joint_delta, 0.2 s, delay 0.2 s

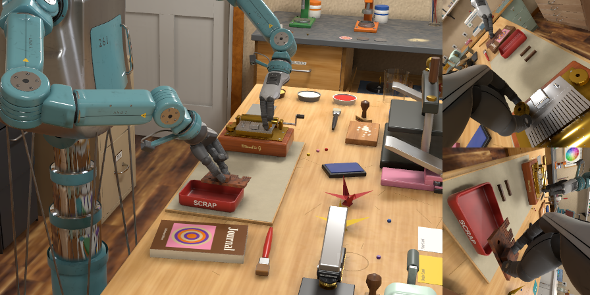R joints 37 61 -50 104 80 -40 -74, 490 -262 106, 57 -6 -82, 2 100 -6, 8, tips 16 30 124, 16 62 126, 7 45 63. L joints 94 27 -128 68 -26 43 94, 513 138 93, 0 -1 -100, 0 100 -1, 11, tips 17 -27 124, 15 -64 125, 7 -44 70. Torso joints 424. Base. Camera 843 -1717 755, -22 90 -36, 97 25 2

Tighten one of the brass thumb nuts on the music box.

R500500500501500500501492t501514496i502483494m500500500 L500500500500500500500489t496488497i504512497m500500500 B500500500
